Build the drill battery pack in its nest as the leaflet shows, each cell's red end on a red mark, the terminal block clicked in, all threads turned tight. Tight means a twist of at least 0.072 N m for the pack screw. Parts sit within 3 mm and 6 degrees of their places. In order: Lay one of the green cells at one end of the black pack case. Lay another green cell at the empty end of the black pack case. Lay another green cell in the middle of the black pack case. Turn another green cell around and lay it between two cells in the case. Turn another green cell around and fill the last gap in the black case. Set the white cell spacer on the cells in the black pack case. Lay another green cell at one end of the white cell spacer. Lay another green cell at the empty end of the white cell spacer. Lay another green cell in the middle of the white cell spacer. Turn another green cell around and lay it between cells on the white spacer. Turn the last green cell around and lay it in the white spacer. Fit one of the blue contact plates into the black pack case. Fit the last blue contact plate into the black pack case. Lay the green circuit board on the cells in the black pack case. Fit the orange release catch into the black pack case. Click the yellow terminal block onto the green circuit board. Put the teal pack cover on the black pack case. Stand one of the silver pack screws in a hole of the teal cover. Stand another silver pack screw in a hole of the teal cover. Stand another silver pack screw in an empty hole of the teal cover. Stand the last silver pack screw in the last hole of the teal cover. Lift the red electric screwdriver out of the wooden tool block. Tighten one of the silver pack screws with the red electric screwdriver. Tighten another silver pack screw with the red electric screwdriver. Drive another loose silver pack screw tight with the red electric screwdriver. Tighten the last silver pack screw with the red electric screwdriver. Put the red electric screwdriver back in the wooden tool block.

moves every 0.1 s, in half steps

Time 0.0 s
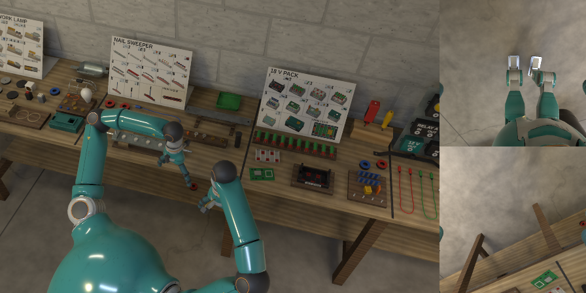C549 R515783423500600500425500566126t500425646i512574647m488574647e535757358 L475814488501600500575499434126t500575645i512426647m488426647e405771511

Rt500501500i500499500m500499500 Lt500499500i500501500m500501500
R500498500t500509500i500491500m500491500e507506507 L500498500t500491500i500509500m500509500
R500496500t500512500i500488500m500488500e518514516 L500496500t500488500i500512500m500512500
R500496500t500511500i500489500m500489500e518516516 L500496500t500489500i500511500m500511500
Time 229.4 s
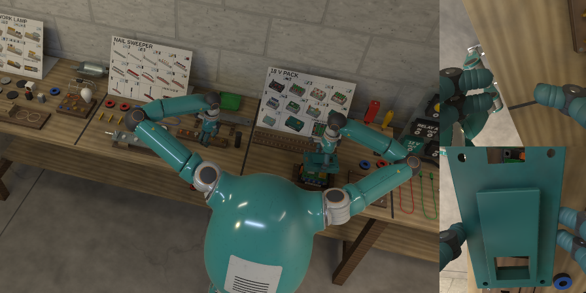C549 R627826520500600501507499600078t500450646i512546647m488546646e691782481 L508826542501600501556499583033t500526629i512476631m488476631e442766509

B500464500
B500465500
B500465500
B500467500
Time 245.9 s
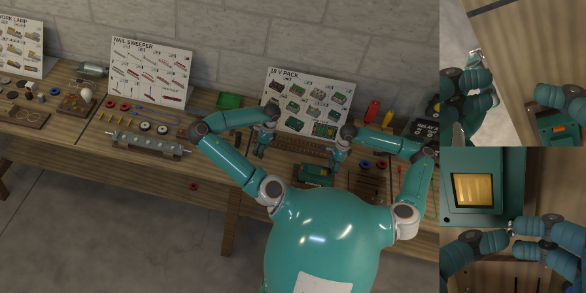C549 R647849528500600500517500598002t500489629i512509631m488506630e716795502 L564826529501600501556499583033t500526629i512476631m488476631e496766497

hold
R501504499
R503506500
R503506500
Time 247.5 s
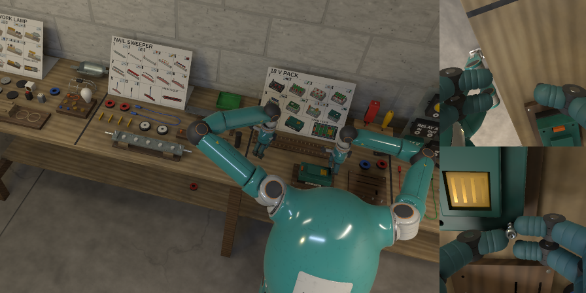C549 R647852528500600500517500598005t500487629i512510631m488508630e716797501 L564826529501600501556499583033t500526629i512476631m488476631e496766497

Rt500495500i500505500m500505500
Rt500497500m500506500
Rt500499500
hold
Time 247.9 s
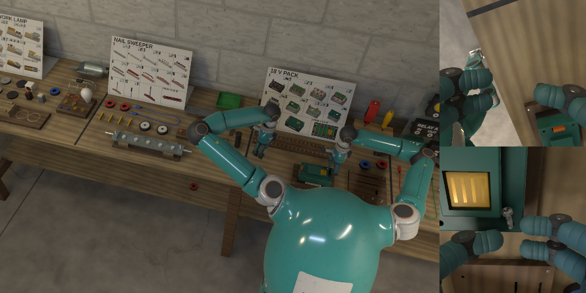C549 R647852528500600500517500598013t500484629i512514631m488514630e716797501 L564826529501600501556499583033t500526629i512476631m488476631e496766497

hold
R496498502
R490496502500498497500t500499500i500501500m500501500
R490496502500494494500
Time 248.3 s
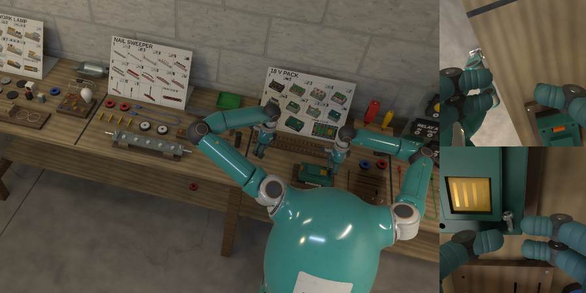C549 R646851528501600500516500599014t500484629i512515631m488515631e715797502 L564826529501600501556499583033t500526629i512476631m488476631e496766497

R494498503501492493500m500501500
R496500502501492493500
R497500500501492493500
R497502500502492491500
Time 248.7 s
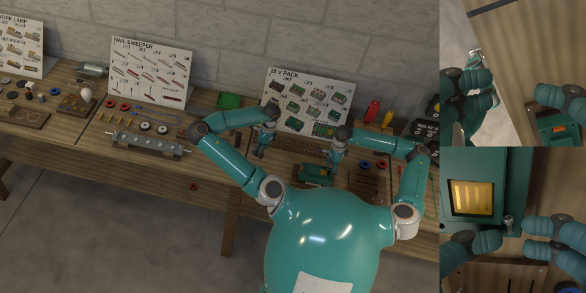C549 R645851528507600501510499599015t500483629i512515631m488515631e712796504 L564826529501600501556499583033t500526629i512476631m488476631e496766497

R499502501502492491500
R497500500501492493500
R497500500501492493500
R497502500501490493500
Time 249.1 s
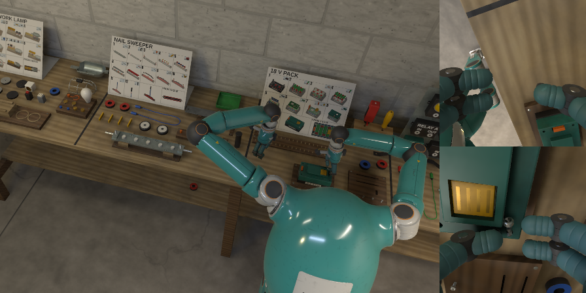C549 R645851529512599503504497600015t500483629i512515631m488515631e709795505 L564826529501600501556499583033t500526629i512476631m488476631e496766497

R497502500501490493500
R496500502501492493500
R496500502501494493500
hold
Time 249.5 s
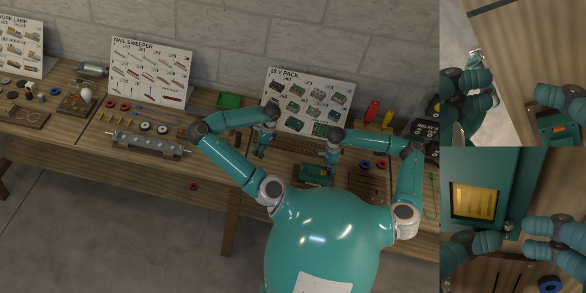C549 R644851529517598504498496600015t500483629i512515631m488515631e706794506 L564826529501600501556499583033t500526629i512476631m488476631e496766497

hold
hold
R501500499501502501500
R501500499502502504500
R501500501500504506500
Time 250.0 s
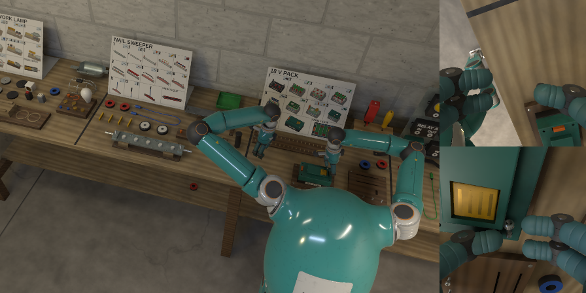C549 R644851529516599505499496600015t500483629i512515631m488515631e707794506 L564826529501600501556499583033t500526629i512476631m488476631e496766497

R501502501499504507500
R501502501500504508500
R500500500502504507500
R500500500502506507500
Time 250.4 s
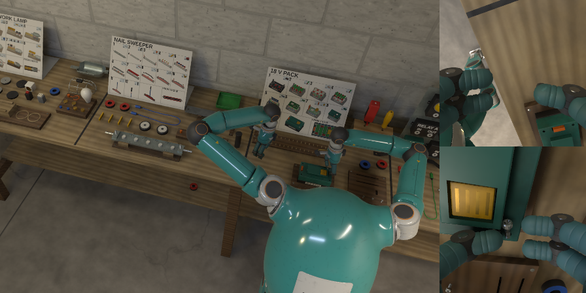C549 R644852529511599504502495600015t500483629i512515631m488515631e709795505 L564826529501600501556499583033t500526629i512476631m488476631e496766497

R501500499500506508500
R503500500500504508500
R501500501500504506500
R500502500500504506500
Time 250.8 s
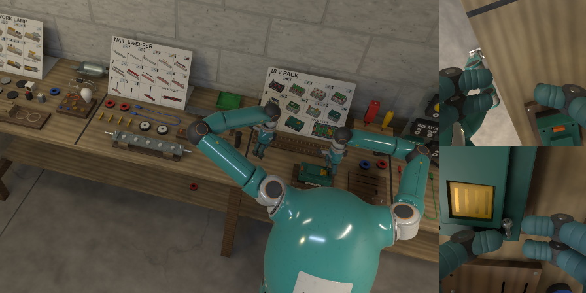C549 R645852529506600505506495600015t500483629i512515631m488515631e712796504 L564826529501600501556499583033t500526629i512476631m488476631e496766497

R500502500500504508500
R501500501502504507500
R503500500502504504500t500501500i500499499
R499502499500502503500t500502500i500498499m500499500
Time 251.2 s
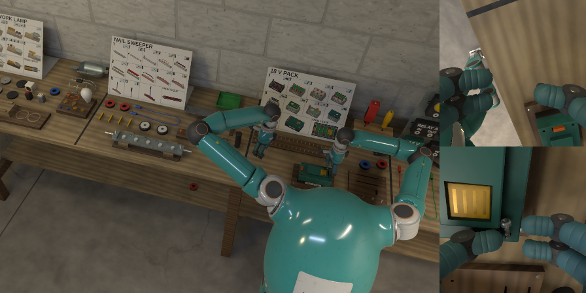C549 R645852529502600505509495599015t500483629i512515631m488515631e714797502 L564826529501600501556499583033t500526629i512476631m488476631e496766497

R499504499i500498500m500498500
Ri500499500m500499500
Ri500499500
Rt500501500m500499500
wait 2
R500500503
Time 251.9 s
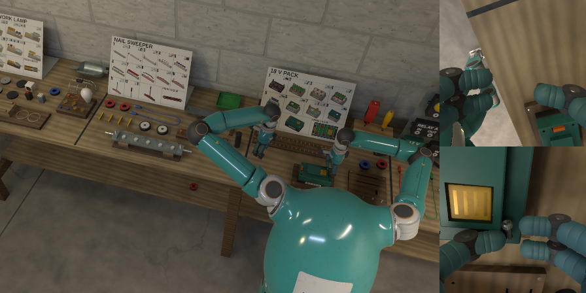C549 R645852529501600505510495599011t500486629i512513630m488513631e715797502 L564826529501600501556499583033t500526629i512476631m488476631e496766497

R502502504
Rt500501500i500499500m500499500
Rt500502500i500498500m500498500
Rt500501500i500499500m500499500
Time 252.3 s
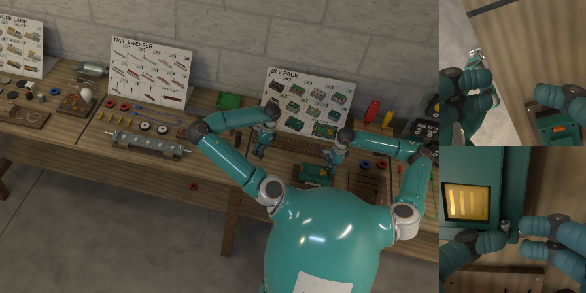C549 R645852529501600505510495599009t500486629i512513630m488513630e715797502 L564826529501600501556499583033t500526629i512476631m488476631e496766497

hold
R500500503t500501500i500499500m500499500
R502500504
R500500503
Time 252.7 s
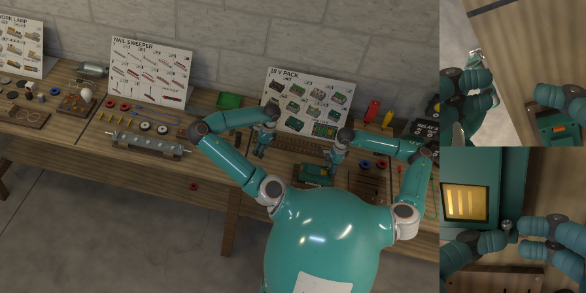C549 R645852530501600505510495599007t500487629i512511630m488512630e715797502 L564826529501600501556499583033t500526629i512476631m488476631e496766497

hold
Ri500499500m500499500
hold
hold
